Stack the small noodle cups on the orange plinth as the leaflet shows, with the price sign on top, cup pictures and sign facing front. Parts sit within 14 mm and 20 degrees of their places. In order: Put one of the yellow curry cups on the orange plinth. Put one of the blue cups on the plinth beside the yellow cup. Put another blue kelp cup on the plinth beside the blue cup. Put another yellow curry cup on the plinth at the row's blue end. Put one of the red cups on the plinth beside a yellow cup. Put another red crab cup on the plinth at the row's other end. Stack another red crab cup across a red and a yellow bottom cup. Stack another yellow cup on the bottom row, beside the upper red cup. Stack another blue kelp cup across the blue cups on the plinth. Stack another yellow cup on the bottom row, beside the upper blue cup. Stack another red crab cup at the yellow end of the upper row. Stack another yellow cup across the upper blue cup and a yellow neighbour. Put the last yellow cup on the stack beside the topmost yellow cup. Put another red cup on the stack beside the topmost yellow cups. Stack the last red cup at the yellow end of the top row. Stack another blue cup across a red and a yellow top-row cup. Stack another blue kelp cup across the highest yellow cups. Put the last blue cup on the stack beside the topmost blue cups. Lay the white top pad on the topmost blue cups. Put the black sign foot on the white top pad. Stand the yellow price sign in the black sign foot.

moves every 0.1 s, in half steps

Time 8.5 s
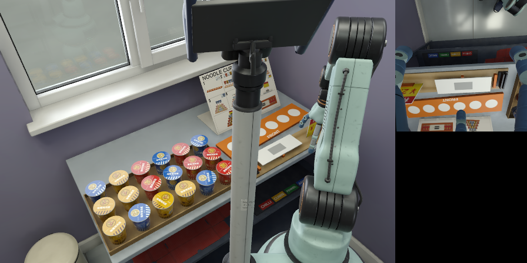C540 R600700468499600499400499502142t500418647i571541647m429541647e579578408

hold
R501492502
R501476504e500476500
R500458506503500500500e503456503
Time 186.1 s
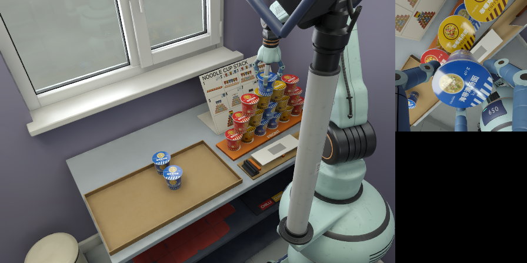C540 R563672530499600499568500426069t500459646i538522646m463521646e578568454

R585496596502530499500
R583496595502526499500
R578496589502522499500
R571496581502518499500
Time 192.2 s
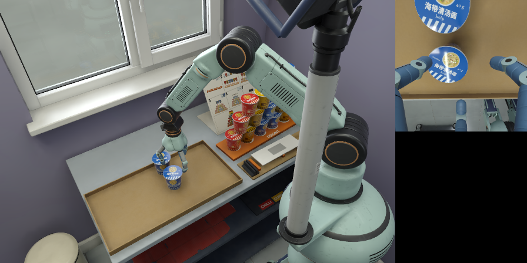C540 R466725465501600500600499504091t500446646i546527646m454527646e520598442

R472518480498496501500
R488506492
hold
hold
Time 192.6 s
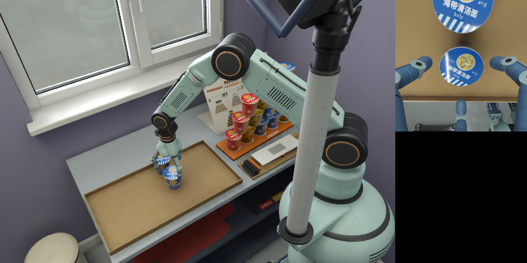C540 R463727462501600500600499506091t500446646i546527646m454527646e517600441

R500522500
R498542501
R498546501
R498540501
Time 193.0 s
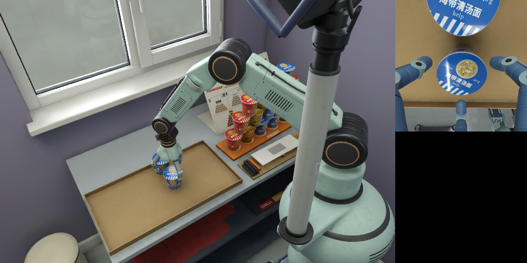C540 R462734462500600500600500506091t500446646i546527646m454527646e515605442

R500532500
R500522500
R500512500
hold
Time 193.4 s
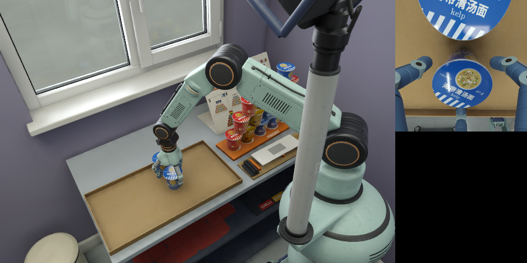C540 R462740462500600500600500505091t500446646i546527646m454527646e513609443

hold
hold
Rt500506500i496497500m504497500
hold
Ri496497500m504497500
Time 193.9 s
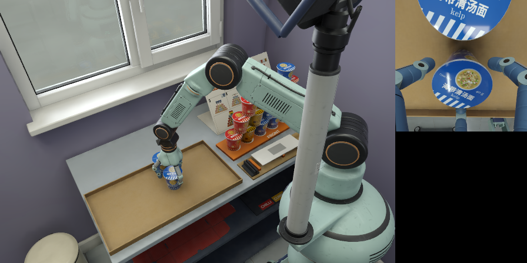C540 R462740462500600500600500505085t500450646i544526646m456525646e513609443

Rt500505500i496497500m505498500
Rt500505500i496497500m505498500
Rt500505500i496498500m505498500
Rt500505500i496498500m504497500
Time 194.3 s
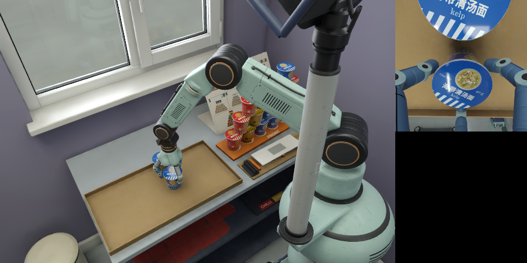C540 R462740462500600500600500505073t500457646i539522647m461523646e513609443

Rt500505500i496498500m504497500
Rt500500501i499500500m500499500
Rt500503499i495497499m505497499
Rt500507498i490494498m510494498
Rt500511497i486492497m514492497
R500488500t500510498
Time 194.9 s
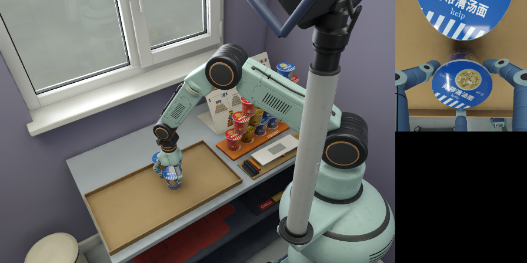C540 R462740462500600500600500505069t500458646i538522646m463521646e513609443

R501466502
R508448506
R518442514500498500500m513494498
R531442523500496500500
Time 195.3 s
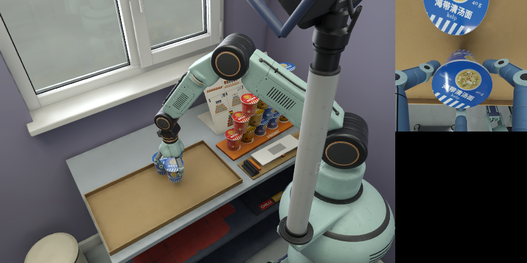C540 R465728464500600500600500507069t500459646i538521646m463521646e517601443

R544438535500496500500
R558436545502494499500
R570436553502492499500
R577436560499490498500
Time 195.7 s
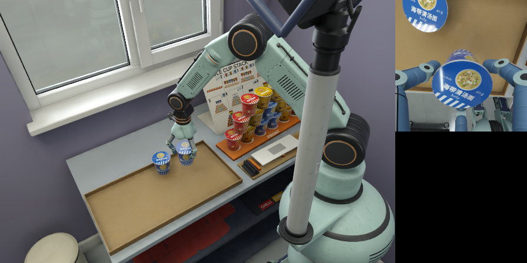C540 R479714474499600500599501512069t500459646i538521646m463521647e529589445

R582434563499490498500
R582434563500488497500
R582434563500486497500
R582434563500486497500
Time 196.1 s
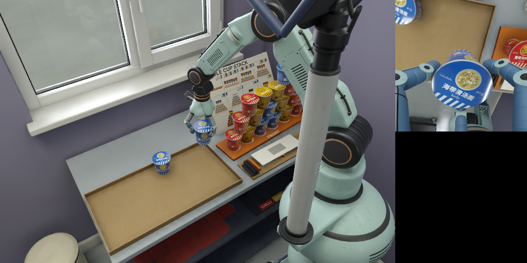C540 R497700488500600500598500521069t500459646i538521646m463521647e544578448

R584434565502486499500
R584434565502486499500
R584434565500486497500
R581436565500484497500
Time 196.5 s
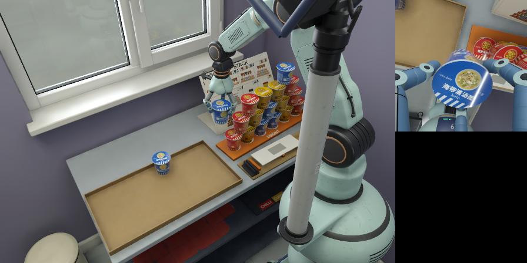C540 R515685503499600500595501532069t500459646i538521646m463521647e558571448

R582436566500484497500
R585438566500484497500
R586442568500484497500
R588446569502486499500
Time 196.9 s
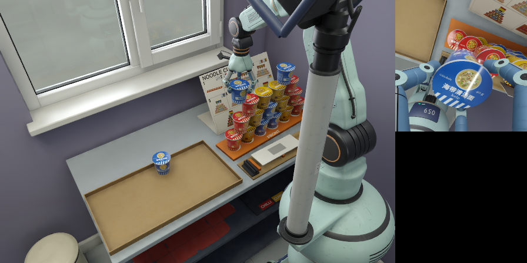C540 R534672518500600500590500544069t500459646i538521646m463521647e568568449

R588452569502486499500
R590454570500486497500
R592456571499486498500
R586462568499488498500
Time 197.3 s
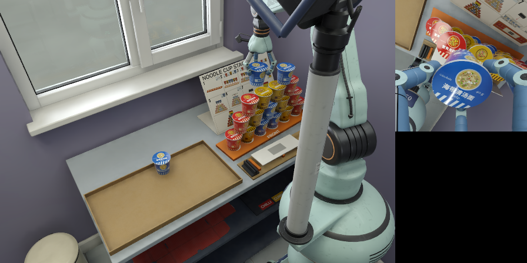C540 R554662533499600499585501553069t500459646i538521646m463521647e575569454

R580470563502490499500
R569482554502494499500
R557496543502496499500
R542516532502496499500
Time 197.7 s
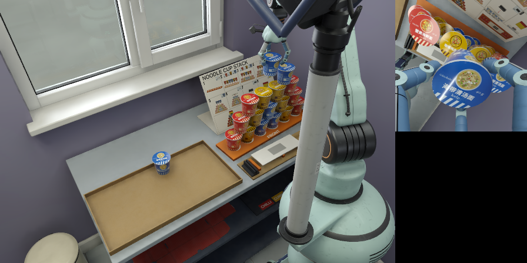C540 R568659544499600500582501557069t500459646i538521646m463522647e580572461

R524540519
R511552509
R503550503
R502538499
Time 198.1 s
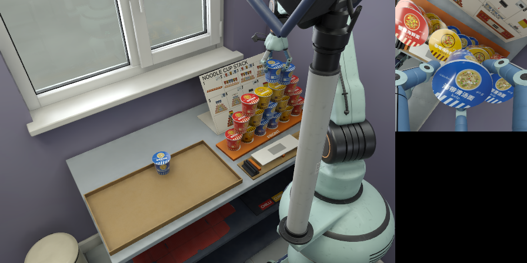C540 R570670546500600500582500558069t500459646i538521646m463521647e581575465

hold
R499502498
hold
hold
hold
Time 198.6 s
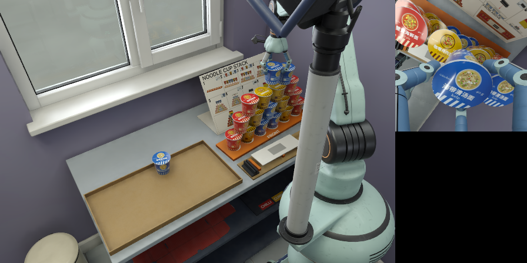C540 R570671546500600500582500558069t500459646i538521646m463521647e581576465

R500520500499500498500
R500538500496500498500
R500538503
R501526502
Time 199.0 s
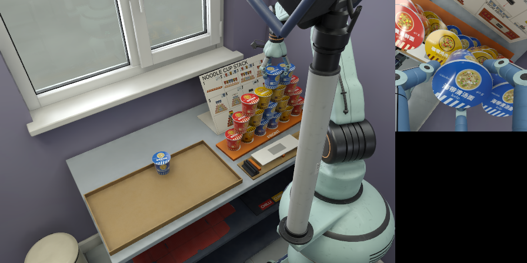C540 R570677546501600498582500558069t500459646i538521646m463521647e580578468

R502518499
R500512500
hold
hold
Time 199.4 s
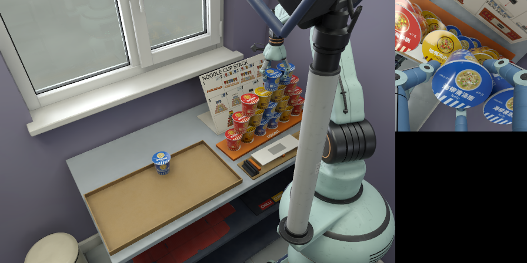C540 R570679546501600499582500558071t500458646i539522646m462522647e580579469

Rt500507499i491495499m510495498
Rt500502500i497498500m503498500
Rt500499500i501501500m499501500
Rt500497500i503502500m497502500
Rt500495500i504502500m496503500
Rt500488500i509505500m491505500
Rt500491500i506504500m493504500
hold
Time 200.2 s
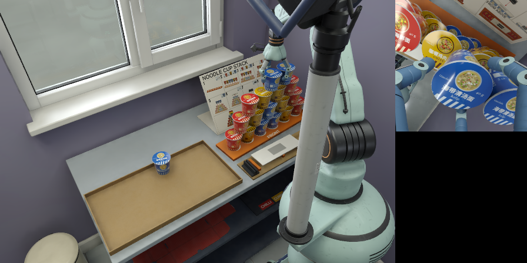C540 R570680546501600499582500558088t500448646i545526647m455526647e580579469

hold
hold
R500496500
R499472498
R497448497
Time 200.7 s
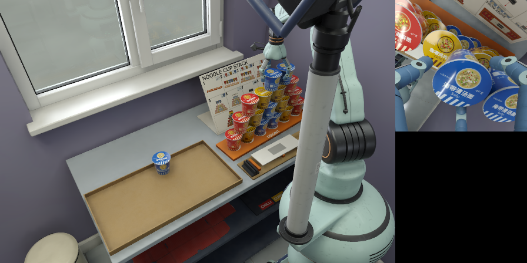C540 R570677546501600499582500558091t500447646i546527646m454527647e580578468

R489444494
R475452487
R448474474499502498500
R423492461500504500500
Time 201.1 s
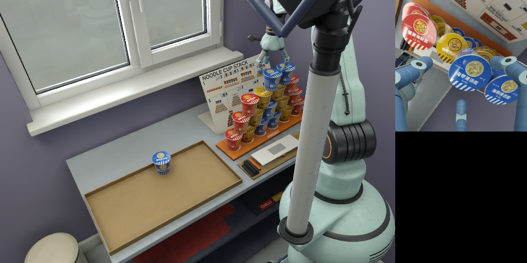C540 R564667543501600499582500557091t500447646i546527646m454527647e578574463

R415504455500504500500
R418508458500506500500
R414524456498506501500
R407540451500506503500
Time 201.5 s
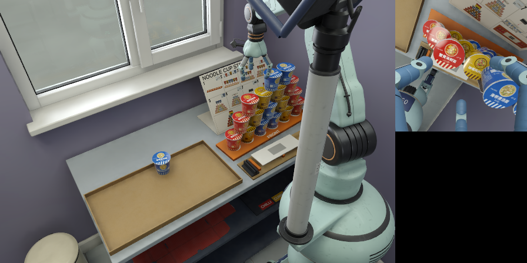C540 R545670533501600499584500554091t500447646i546527646m454527647e571572458

R401552451501508502500
R400556450501508502500
R401560448498508501500
R401560448500510503500
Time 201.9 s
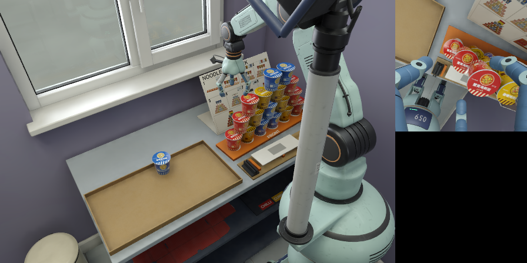C540 R524682521501600499587499549091t500447646i546527646m454527647e561575458

R403560450500510503500
R401560448501508502500
R400560450501508502500
R401560448500508503500
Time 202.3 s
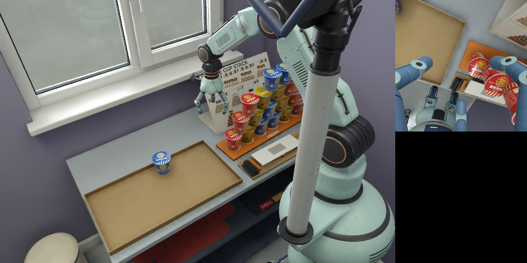C540 R502695510501600499591499542091t500447646i546527646m454527647e548582458

R403560450500508503500
R403560450500508503500
R400560450501508502500
R400560450501508502500
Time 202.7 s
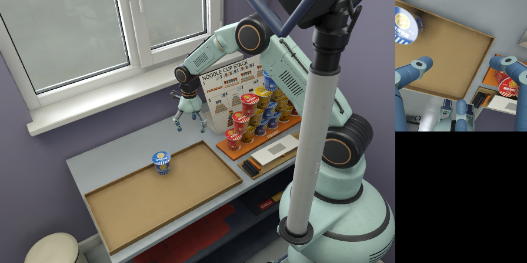C540 R480709499501600500593499536091t500447646i546527646m454527647e533593456

R403560450500508503500
R405558450500506503500
R409554455500506503500
R419550459
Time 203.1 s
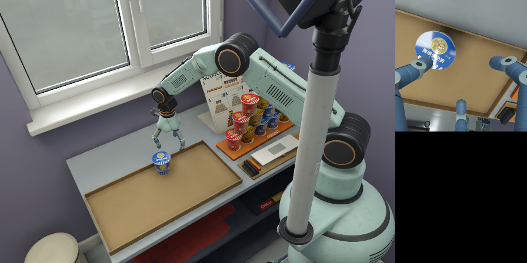C540 R459722488501600500595499531091t500447646i546527646m454527647e519607453

R438538469501502502500
R457526479501502502500
R479512492
hold
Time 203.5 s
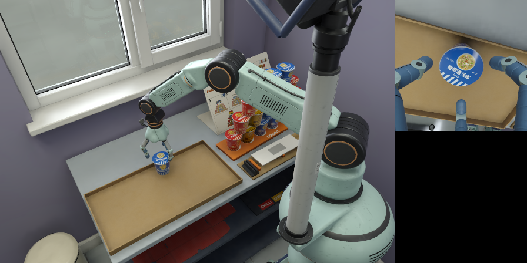C540 R449728483501600500596499530091t500447646i546527646m454527647e513616450

R500500500
hold
R500504500
R501520502500504500500
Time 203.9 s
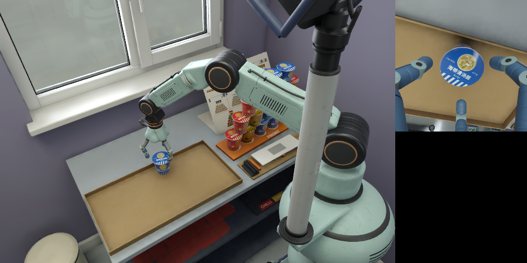C540 R449728483500600500595500530091t500447646i546527646m454527647e513616450

R500538503500508500500
R500544503
R500540500
R500530500
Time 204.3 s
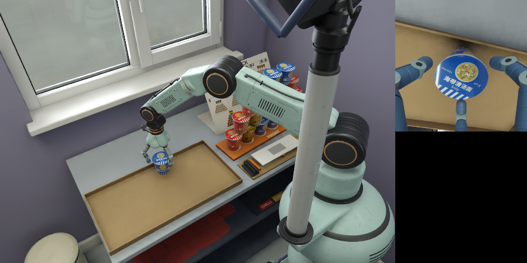C540 R449737483500600500596500526091t500447646i546527646m454527647e512622451

R500524500
hold
hold
R500500500
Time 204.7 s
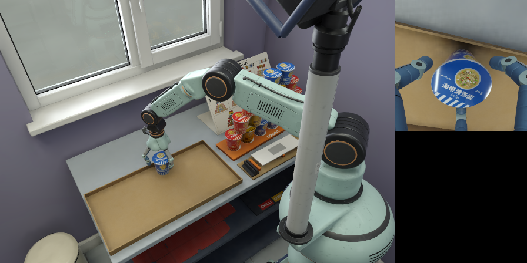C540 R449740483500600500596500526091t500447646i546527646m454527647e511625452

hold
Rt500506500i495497500m504497500
hold
hold
Rt500505500i496497500m504498500
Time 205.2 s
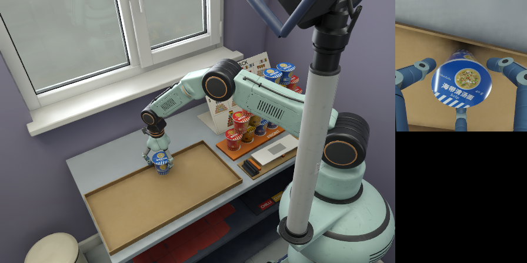C540 R449740483500600500596500526081t500452646i542524646m457525647e511625452

Rt500505500i496497500m504498500
Ri496497500m504498500
Rt500504500i496498500m504497500
Rt500500501i496498500m504497500
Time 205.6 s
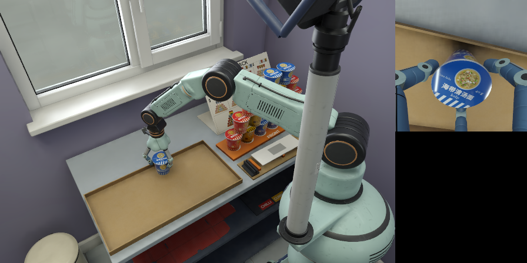C540 R449740483500600500596500526073t500456646i539522646m461523647e511625452

Rt500499500i500501500m504497500
Rt500503499i496497499m504498499
Rt500509498i491495498m509496498
Rt500512498i486492497m513493497
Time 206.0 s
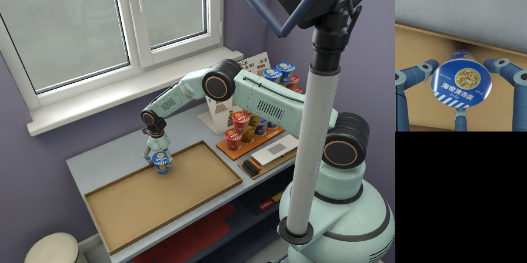C540 R449740483500600500596500526071t500457646i538522646m462521647e511625452

R500496500m513493497
R504474502i486492497
R512450505
R528436513500498500500
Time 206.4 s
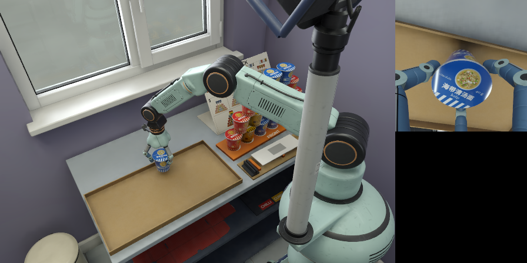C540 R450734483500600500596500526069t500458646i537522646m463521646e513620452

R545432521
R565430531500496500500
R580428539500494500500
R592428544499492498500
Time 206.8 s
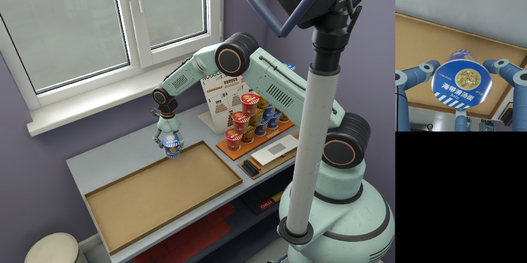C540 R464719490499600500596501529069t500458646i537522646m463521646e523603454

R598428547499490498500
R600428548500490497500
R600428548500490497500
R598428547499488498500
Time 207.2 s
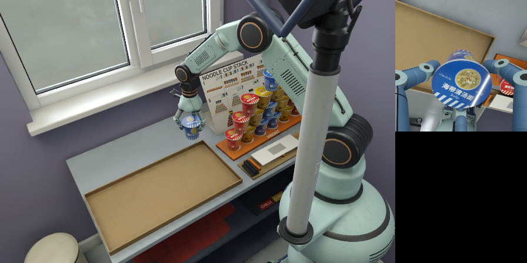C540 R485703500499600500593501537069t500458646i537522646m463521646e538587455

R599428549499488498500
R600428548500488497500
R600428548500488497500i486493497
R599430549500488497500
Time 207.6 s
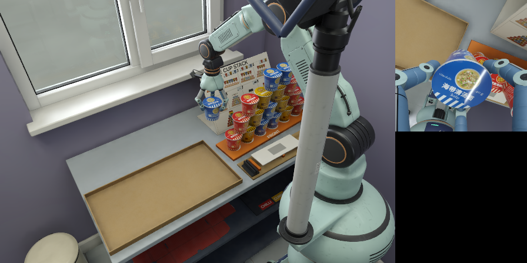C540 R507687511499600500589501545069t500458646i537522646m463521646e554576454

R599432549500490497500
R603436551500490497500
R604442552500488497500
R606450554499490498500
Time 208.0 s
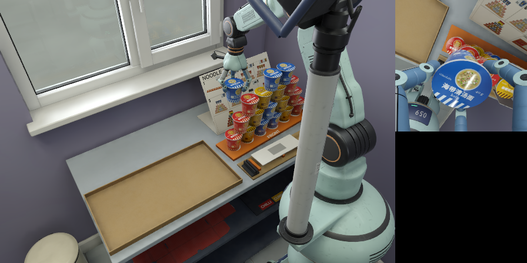C540 R530673522499600500585500553069t500458646i537522646m463521646e566571453

R603460551499492498500
R591474543500494497500
R573492534500494497500
R548514524
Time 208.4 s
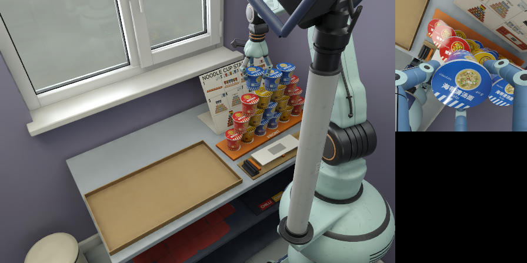C540 R548667530499600500582501557069t500458646i537522646m463521646e574570455

R529526515
R514518507
R504506502
hold
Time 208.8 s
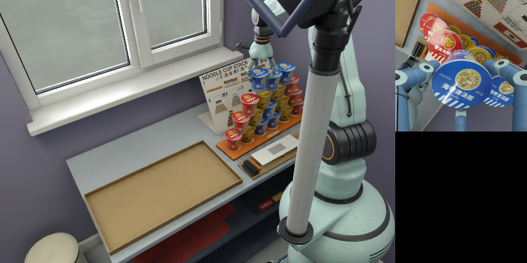C540 R553671533500600500582500558069t500458646i537522646m463521646e575571457

hold
R498520501
R497536503
R497536503
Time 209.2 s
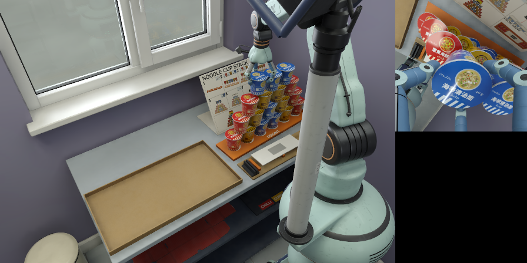C540 R553676534500600500582500558069t500458646i537522646m463521646e574572459

R500526500
R502518499
R500512500m514494497
hold
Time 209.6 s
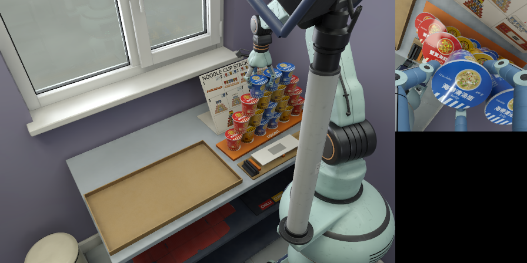C540 R553679534500600500582500558069t500458646i537522646m463521646e574574461

hold
Rt500507499i490495498m510495498
R500500500t500502500i497498500m503498500
Rt500499500i501500500m499500500
R500500500t500497500i503502500m497502500
Rt500495500i504502500m496503500
R500496500t500482500i515508500m486509500
R502478499t500475500i522512500m478513500
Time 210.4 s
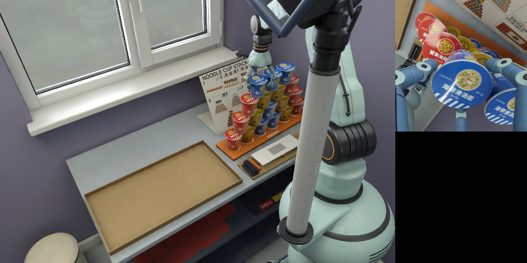C540 R553679533500600500582500558082t500451647i542525646m457525647e574573461

R503460495500498500500t500480500i518510500m482510500
R513456481500494500500t500488500
R523460466500490500500t500496500
R534470448500482500500
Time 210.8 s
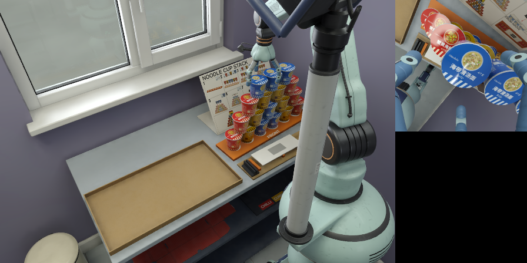C540 R556670529500600500579500561123t500430647i560535647m440534647e576569454

R543480433500472500500
R549490422499464498500
R554498416499460498500
R552508423499464498500
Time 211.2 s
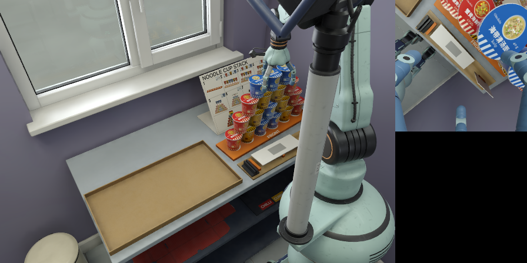C540 R567668513500600501561499579123t500430647i560535647m440534647e582561439

R544516432499470498500
R534526448497480500500
R524538463497488500500
R513558478
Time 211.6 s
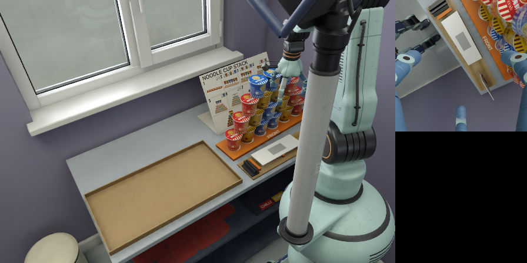C540 R574673501500600500546500589123t500430647i560535647m440534647e584559432

R506576492
R502598499
R500614500
R500622500
